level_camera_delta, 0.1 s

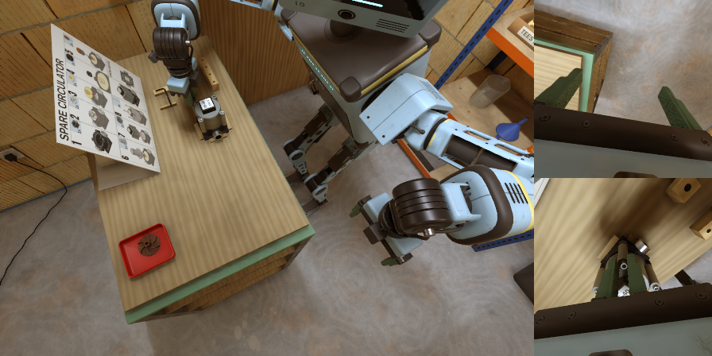R -221 692 584, 1 100 0, 21 -1 98, 14. L 247 606 136, 0 100 0, 46 0 -89, 110. Base. Camera 838, 2 91 41, 100 -3 0

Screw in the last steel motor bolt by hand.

R499500498500440500500 L500500500
